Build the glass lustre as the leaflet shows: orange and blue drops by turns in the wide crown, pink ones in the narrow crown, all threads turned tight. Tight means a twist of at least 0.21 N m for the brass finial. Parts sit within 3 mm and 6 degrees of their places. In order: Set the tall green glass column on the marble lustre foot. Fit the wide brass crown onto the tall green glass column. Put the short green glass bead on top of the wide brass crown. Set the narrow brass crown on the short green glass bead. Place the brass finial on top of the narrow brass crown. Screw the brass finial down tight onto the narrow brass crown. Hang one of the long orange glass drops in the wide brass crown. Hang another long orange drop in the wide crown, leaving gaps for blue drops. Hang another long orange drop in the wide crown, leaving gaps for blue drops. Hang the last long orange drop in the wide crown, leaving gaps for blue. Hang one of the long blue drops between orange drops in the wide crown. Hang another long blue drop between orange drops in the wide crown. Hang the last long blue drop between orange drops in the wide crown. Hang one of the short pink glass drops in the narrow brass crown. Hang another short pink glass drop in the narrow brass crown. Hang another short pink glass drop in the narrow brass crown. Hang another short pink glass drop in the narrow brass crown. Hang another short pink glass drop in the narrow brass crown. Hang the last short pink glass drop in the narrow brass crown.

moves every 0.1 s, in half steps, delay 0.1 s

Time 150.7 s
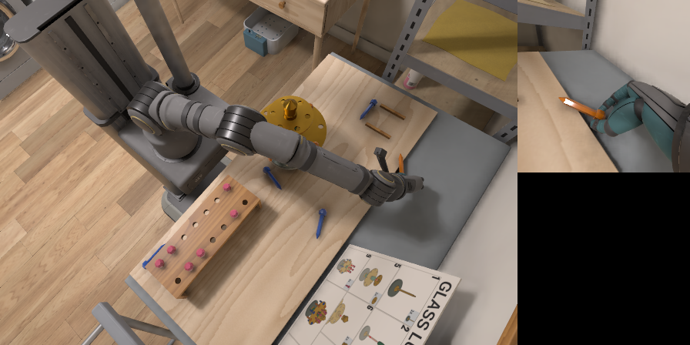C567 R583696324509588547598500481007t513526604i513554605m506537554e482631327

R498444499
R498460499
R499480497
hold
hold
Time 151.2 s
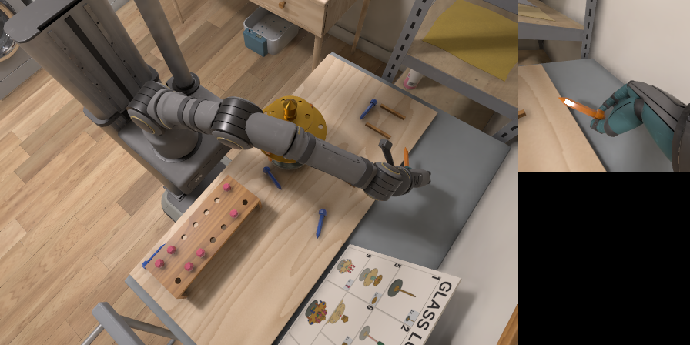C567 R583687324509588547598500481008t513526604i513554605m506537553e481626328

hold
B495500500
B483499500
B470498500
R492494504 B464498500
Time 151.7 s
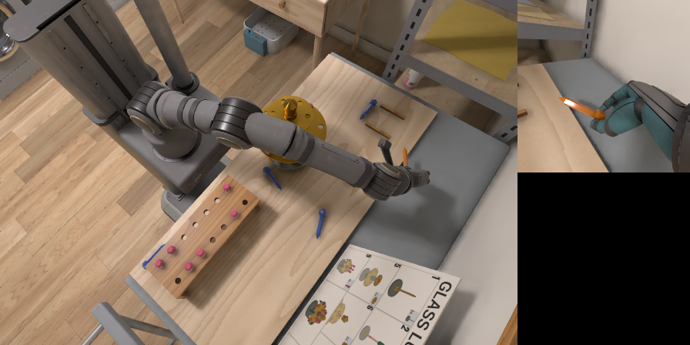C567 R582687325509587548598501481008t513526604i513554605m506537553e479626330

B469499500
hold
hold
hold
hold
